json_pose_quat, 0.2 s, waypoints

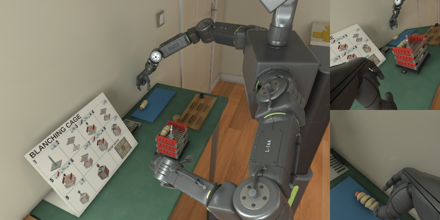R 611 -370 113, -12 32 -94, 98 -11 -17, 23, tips 12 15 104, 13 64 106, 5 37 62, -8 34 55, -18 33 50. L 399 204 133, -15 -33 -93, -70 70 -14, 18, tips 14 -18 90, 14 -61 91, 5 -36 62, -8 -34 56, -18 -33 50. Base. Camera 280 813 855, 15 -79 -59, -99 -14 -5
{"right": {"position": [0.611, -0.370, 0.113], "rotation": [0.166, -0.743, -0.646, -0.060], "gripper": 0.023, "thumb": [0.012, 0.015, 0.104], "index": [0.013, 0.064, 0.106], "middle": [0.005, 0.037, 0.062], "ring": [-0.008, 0.034, 0.055], "little": [-0.018, 0.033, 0.050]}, "left": {"position": [0.399, 0.204, 0.133], "rotation": [0.134, 0.366, -0.912, 0.130], "gripper": 0.018, "thumb": [0.014, -0.018, 0.090], "index": [0.014, -0.061, 0.091], "middle": [0.005, -0.036, 0.062], "ring": [-0.008, -0.034, 0.056], "little": [-0.018, -0.033, 0.050]}, "base": [0.000, 0.000, 0.000]}

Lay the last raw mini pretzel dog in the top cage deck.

{"right": {"position": [0.618, -0.364, 0.050], "gripper": 0.024, "thumb": [0.013, 0.014, 0.104], "ring": [-0.008, 0.034, 0.054], "little": [-0.018, 0.033, 0.049]}, "left": {"thumb": [0.014, -0.017, 0.090], "index": [0.014, -0.061, 0.092], "ring": [-0.008, -0.034, 0.055]}, "base": [0.000, -0.001, 0.001]}
